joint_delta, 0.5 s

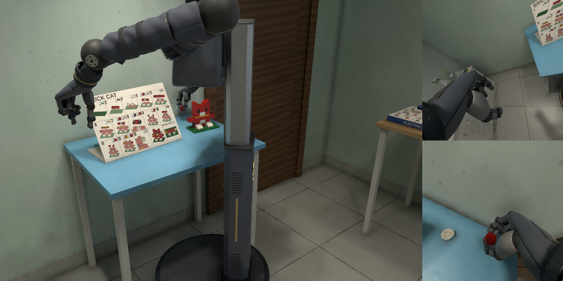R joints -34 25 45 92 45 -45 10, 262 -621 80, 14 13 -98, 68 -73 0, 27, tips 15 23 124, 24 64 125, 6 65 125, -10 41 65, -21 39 59. L joints 62 129 -77 131 114 -37 -28, 292 449 373, 0 0 -100, -94 34 0, 31, tips 15 -15 124, 15 -78 125, 6 -43 74, -10 -40 66, -21 -40 59. Torso joints 829. Base. Camera -214 1351 722, 14 -91 -39, -99 -15 -1

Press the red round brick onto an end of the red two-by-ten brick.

R330437620579671502389484t501511498i499496499m500495498r500500496l500500495 L501501502500502498499501t500500500i500500500m500500500r500500500l500500500 T499 B500500500
